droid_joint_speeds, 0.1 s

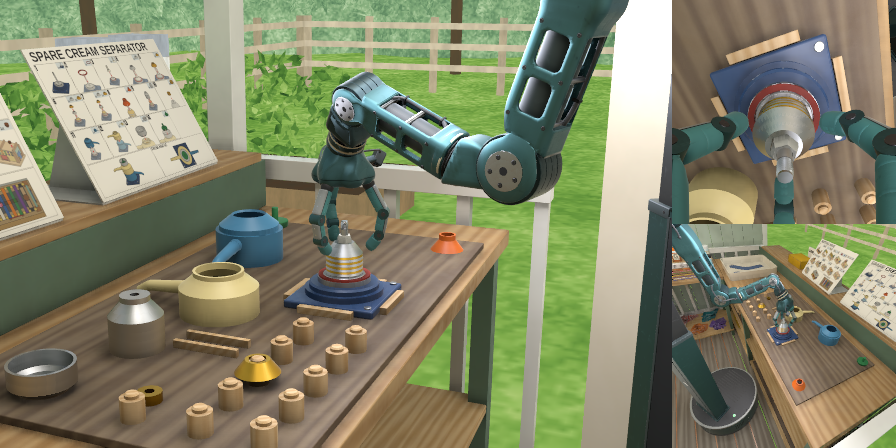R joints 46 10 102 -21 -78 -150, 336 -320 113, -1 0 -100, -21 98 0, 69, tips 0 -43 152, 37 22 153, -37 21 152. Torso joints 811. Base. Camera 546 991 491, -14 -96 -26, -99 15 0

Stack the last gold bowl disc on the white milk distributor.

[-0.46, -0.08, 0.49, -0.01, -0.39, -0.11, 0.53, 0.000, 0.000, 0.000, 0.000, 0.000, 0.000, 0.000, 0.000, 0.000, 0.000, 0.000, 0.000, 0.00]
